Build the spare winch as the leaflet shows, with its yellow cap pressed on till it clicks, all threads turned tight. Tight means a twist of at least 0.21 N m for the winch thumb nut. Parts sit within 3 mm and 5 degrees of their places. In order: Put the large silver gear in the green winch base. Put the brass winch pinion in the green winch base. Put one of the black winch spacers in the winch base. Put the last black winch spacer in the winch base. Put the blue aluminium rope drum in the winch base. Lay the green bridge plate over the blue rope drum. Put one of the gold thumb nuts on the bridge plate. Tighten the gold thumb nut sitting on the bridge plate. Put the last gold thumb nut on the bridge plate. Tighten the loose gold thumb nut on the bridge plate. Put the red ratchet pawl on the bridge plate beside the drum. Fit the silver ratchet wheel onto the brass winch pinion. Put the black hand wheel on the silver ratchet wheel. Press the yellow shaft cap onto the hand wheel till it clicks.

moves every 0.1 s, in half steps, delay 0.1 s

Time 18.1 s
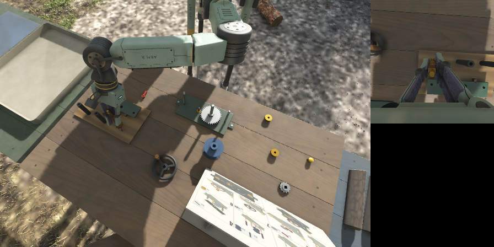C566 R438640319484593467409500542013e537591353

R609458528e606482521
R614470531e609492526
R616476533e608494534
R616478533e607500540
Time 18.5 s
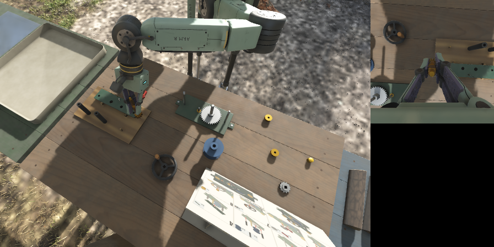C566 R459634324484593467409499542013e554589357

R616476531e605502548
R616478531502498498500
R618478534
R620480534
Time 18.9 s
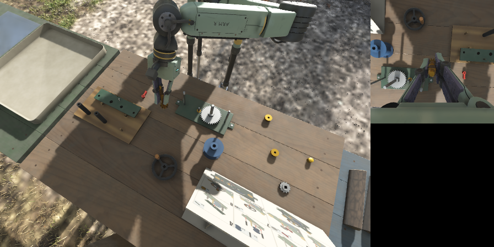C566 R486628332484593467409500541013e583589370

R618488532
R616500531
R589530524
R564562518
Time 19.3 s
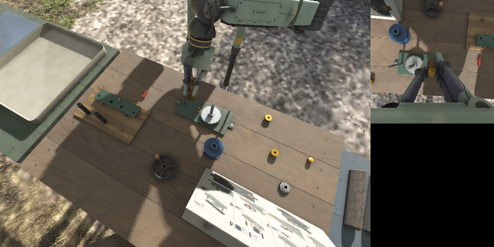C566 R509629338485593467409500541013e601596386

R533582510
R511582504e517548509
R502566500e508542499
R500546500e506526501
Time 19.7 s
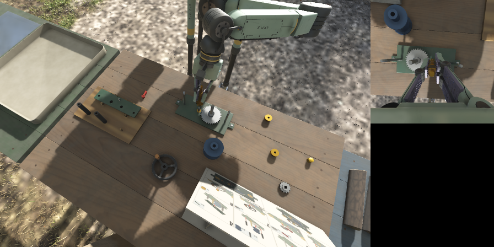C566 R513645339485593467409500542013e606606389

R500522500e504514501
R500506502e502504500
hold
hold
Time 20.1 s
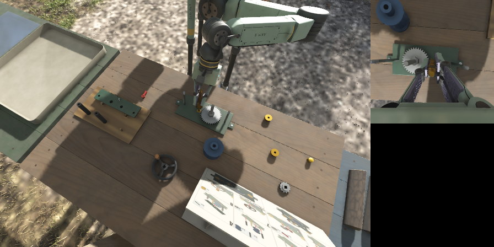C566 R513648339485593467409500541013e606607389

R500506500500498500500
R498514500500498498500
R498518500
R500514500
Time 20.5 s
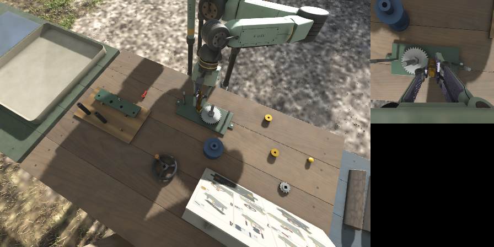C566 R513650339486593467409500541013e606608389

R500506500
R500502500
R500500500
hold
hold
